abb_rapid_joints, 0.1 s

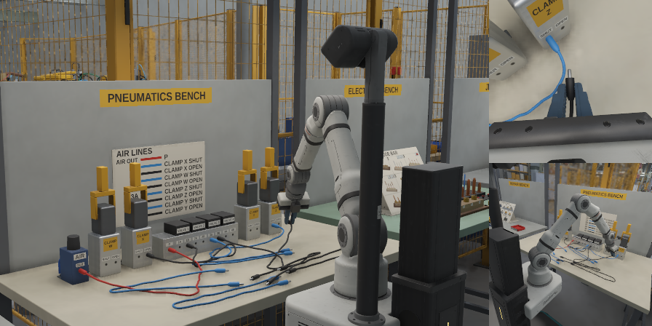R joints 27 33 102 -5 16 7, 630 -301 84, 42 -25 -87, -50 -87 0, 12. Torso joints 479. Base. Camera -955 1321 633, 74 -65 -15, -66 -75 0
MoveAbsJ [27.4,32.8,102.3,-5.1,15.8,7.0], vmax, fine, tool0;
g_MoveTo 12.5;
Set_torso [478.9];
Set_base [0.0,0.0,0.0];

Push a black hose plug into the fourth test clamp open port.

MoveAbsJ [31.0,35.0,98.2,16.5,18.9,-25.7], vmax, fine, tool0;
g_MoveTo 0.0;
Set_base [0.2,0.0,0.0];
